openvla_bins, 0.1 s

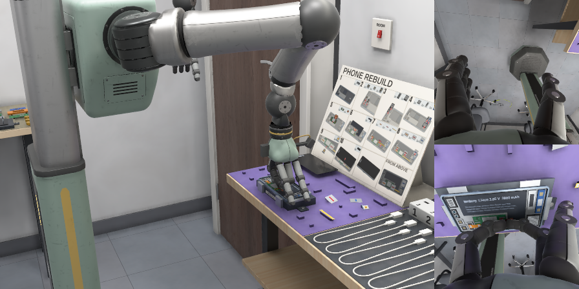R 171 116 1431, 5 94 33, 39 29 -87, 0, tips 0 -9 129, 23 92 138, 0 6 130, -23 94 136. L -95 -243 1800, 4 94 34, 40 29 -87, 126, tips 0 76 145, 23 -74 147, 0 -74 147, -23 -74 147. Base. Camera 632, -4 -94 -34

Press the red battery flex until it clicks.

128 130 129 128 127 128 0 128 127 128 128 128 128 128 128 128 128 128 128 128 128 128 128 128 128 255 128 128 128 128 128 128 128 128 128 128 128 128 128 128 128
